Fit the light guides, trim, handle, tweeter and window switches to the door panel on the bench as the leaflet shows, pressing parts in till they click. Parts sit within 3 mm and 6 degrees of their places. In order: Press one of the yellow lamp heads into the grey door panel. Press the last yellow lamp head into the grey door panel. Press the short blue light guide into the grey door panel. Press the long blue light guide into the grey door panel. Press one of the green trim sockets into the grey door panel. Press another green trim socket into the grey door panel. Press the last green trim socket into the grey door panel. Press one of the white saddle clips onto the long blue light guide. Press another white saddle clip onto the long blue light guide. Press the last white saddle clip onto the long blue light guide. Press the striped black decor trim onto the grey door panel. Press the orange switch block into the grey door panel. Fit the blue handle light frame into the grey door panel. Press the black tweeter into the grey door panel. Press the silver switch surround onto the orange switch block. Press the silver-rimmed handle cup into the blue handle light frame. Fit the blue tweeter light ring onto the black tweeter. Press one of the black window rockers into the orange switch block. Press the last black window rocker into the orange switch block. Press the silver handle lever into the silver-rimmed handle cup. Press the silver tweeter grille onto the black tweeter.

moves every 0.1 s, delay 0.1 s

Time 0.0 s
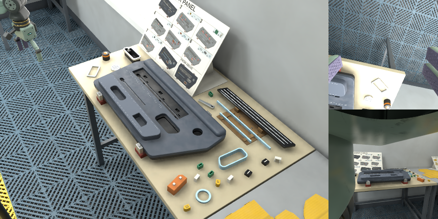C544 R359714552500600500427500568120e273681558

hold
B501499500
B502496500
B505492501
B507488501
B510484502
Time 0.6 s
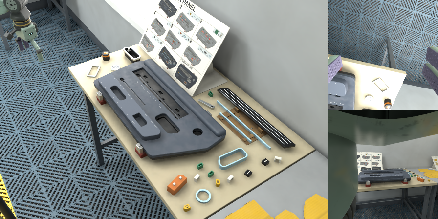C544 R360714551500600500427500568120e275681558

B512481502
B514477503
B516474503
B518470503
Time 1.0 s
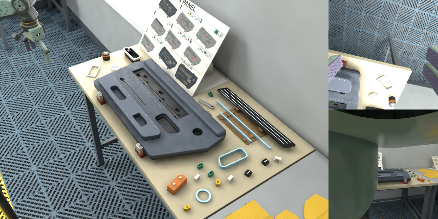C544 R369714550500600500427500568120e283681556

B520468503
B521466503
B522463504
B524461504
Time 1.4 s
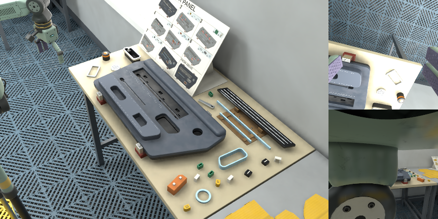C544 R384714548500600500426500567120e298681553

B526459504
B526457505
B526456505
B527456505
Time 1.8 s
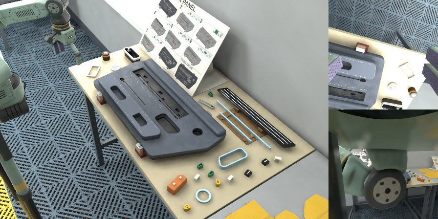C544 R403714545500600500425500566120e317681549

B528456504
B528455505
B528454505
B527456504
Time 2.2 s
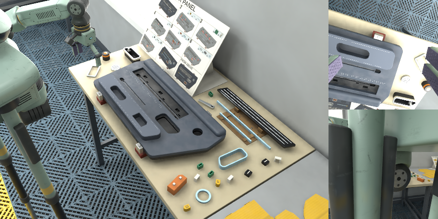C544 R423714543500600500424500565120e337681545

B526457504
B525459505
B525460505
B524461504
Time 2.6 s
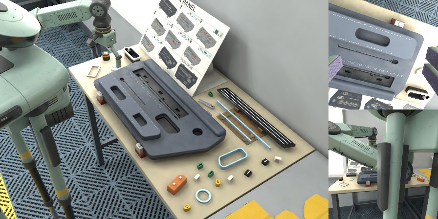C544 R443714540500600500423500564120e357681542

B523462503
B521466503
B519469503
B517472503
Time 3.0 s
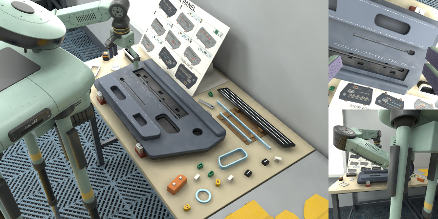C544 R461714538500600500423500563120e375681539

B515475503
B514478503
B512482502
B509485501
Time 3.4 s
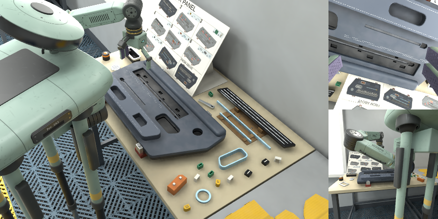C544 R472714537500600500422500563120e387681537

B506489501
B504493501
hold
hold
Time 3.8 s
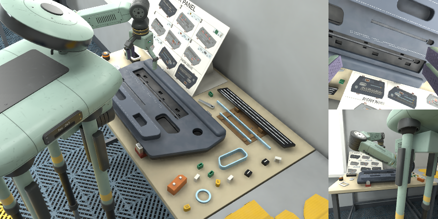C544 R478714537500600500422500562120e392681537

hold
hold
hold
hold
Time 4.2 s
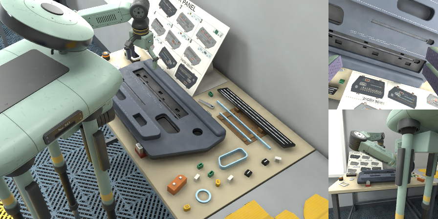C544 R478714537500600500422500562120e392681537

hold
R503500495500497500500
R507500489500494500460
R514500479500489500460e511487499
R520500469500483500460e519488504
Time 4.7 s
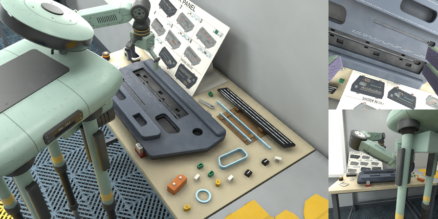C544 R479714535500600500419500559119e393679536

R527500459500478500460e531490511
R531500452500474500460e542495518
R533500448500472500460e553498521
R533500448499472499460e559500519
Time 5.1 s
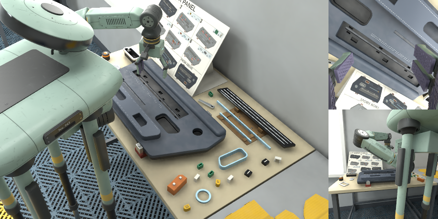C544 R490714518500600501405499531088e406675540

R534500448499471499460e564499515
R534502447499471500464e569500510
R533508448499472500500e572503504
R534515447499471499500e575509500
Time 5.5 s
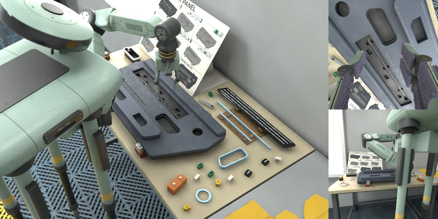C544 R504714496499600501401499490052e433673546

R534525449500472499500e575515496
R534533448500472499500e576520490
R534538448499472499500e573522483
R533539448499472499500e570527478
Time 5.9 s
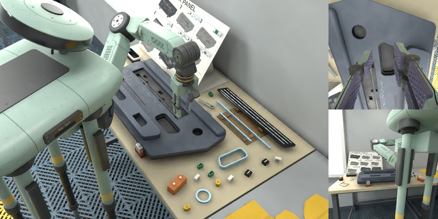C544 R519724474499600501414500449034e466678544

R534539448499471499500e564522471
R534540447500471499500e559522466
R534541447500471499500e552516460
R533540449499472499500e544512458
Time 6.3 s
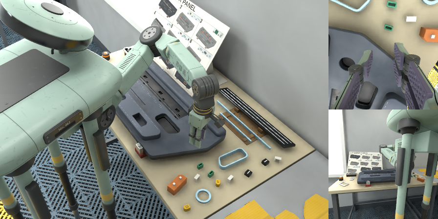C544 R533741451499600501442500419034e494687532

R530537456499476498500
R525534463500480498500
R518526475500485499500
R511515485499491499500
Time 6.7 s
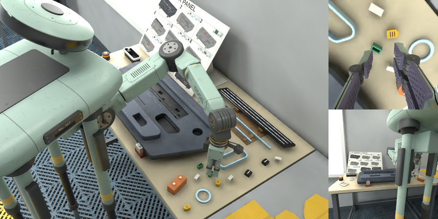C544 R546757432499600501474501403034e510692515

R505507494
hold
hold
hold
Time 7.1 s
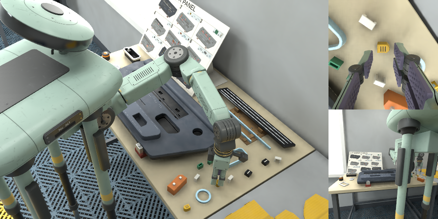C544 R548761428500600500482500402034e513693511

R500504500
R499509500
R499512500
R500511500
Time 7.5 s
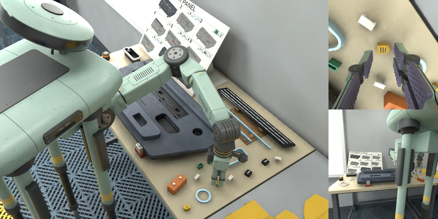C544 R548762428500600500482500402034e513694511

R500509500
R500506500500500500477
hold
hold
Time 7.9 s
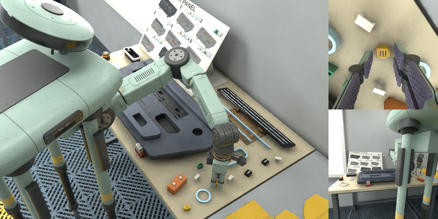C544 R548766428500600500482500402033e514696511

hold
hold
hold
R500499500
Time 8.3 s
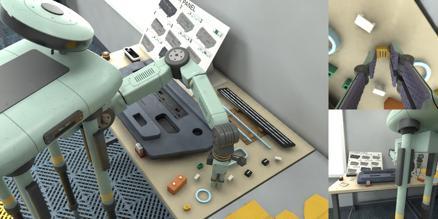C544 R548766428500600500482500402021e514696511

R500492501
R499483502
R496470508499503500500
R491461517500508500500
